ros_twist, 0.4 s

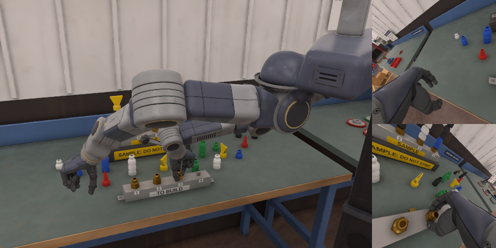R 481 113 907, 1 -2 -100, 38 -92 2, 24, tips 14 26 124, 24 65 125, 7 65 126, -10 43 56, -22 42 50. L 538 461 993, 0 0 -100, -94 -34 0, 38, tips 15 -20 124, 23 -74 125, 6 -73 125, -10 -40 66, -21 -39 60. Base. Camera -221 866 1555, 61 -68 -40, -74 -67 2

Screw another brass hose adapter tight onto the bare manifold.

right_twist: {linear: {x: 0.001, y: 0.001, z: 0.001}, angular: {x: -0.01, y: 0.01, z: 0.15}}
right_gripper: {position: 0.038}
right_thumb: {thumb_x: 0.002, thumb_y: -0.021, thumb_z: 0.000}
right_index: {index_x: 0.000, index_y: 0.022, index_z: 0.002}
right_middle: {middle_x: 0.000, middle_y: 0.030, middle_z: -0.002}
right_ring: {ring_x: 0.000, ring_y: -0.003, ring_z: 0.005}
right_little: {little_x: -0.002, little_y: 0.000, little_z: 0.004}
left_twist: {linear: {x: 0.000, y: 0.000, z: 0.000}, angular: {x: 0.00, y: 0.00, z: 0.00}}
left_gripper: {position: 0.039}
left_thumb: {thumb_x: 0.000, thumb_y: 0.000, thumb_z: 0.000}
left_index: {index_x: 0.000, index_y: 0.000, index_z: 0.000}
left_middle: {middle_x: 0.000, middle_y: 0.000, middle_z: 0.000}
left_ring: {ring_x: 0.000, ring_y: 0.000, ring_z: 0.000}
left_little: {little_x: 0.000, little_y: 0.000, little_z: 0.000}
cmd_vel: {linear: {x: 0.000, y: 0.000}, angular: {z: 0.000}}
